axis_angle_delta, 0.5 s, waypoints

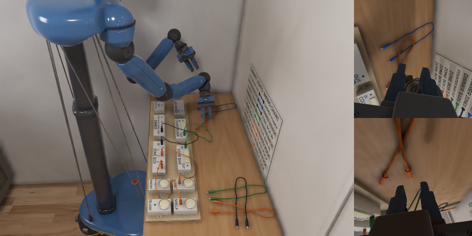R 522 -55 63, -3 -57 -82, 97 -21 11, 25. L 502 175 263, 50 -19 -84, 76 -37 54, 25. Base. Camera 60 -1320 1059, 18 78 -60, 98 -22 1

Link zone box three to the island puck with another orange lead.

right position: 0.0 -0.2 -2.2; rotation: 0.07 1.00 -0.02 6.2
left position: 0.0 0.1 0.0; rotation: -0.96 0.02 -0.27 0.1
base: 0.0 0.0 0.0
